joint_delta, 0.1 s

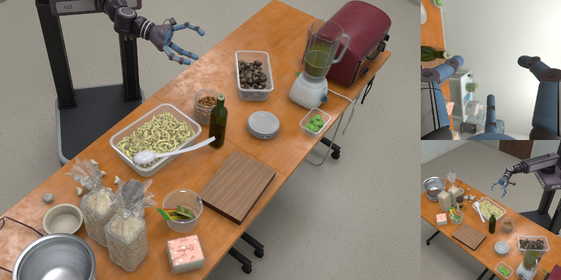R joints -16 4 11 77 -41 -50, 623 327 1177, 55 82 -15, 48 -17 86, 103, tips 0 -60 147, 51 30 147, -52 30 147. Torso joints 733. Camera 1854 31 2198, -63 19 -75, 22 97 6

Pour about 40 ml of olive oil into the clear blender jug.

R501500500497499502501t500500500i500500500m500500500 T473
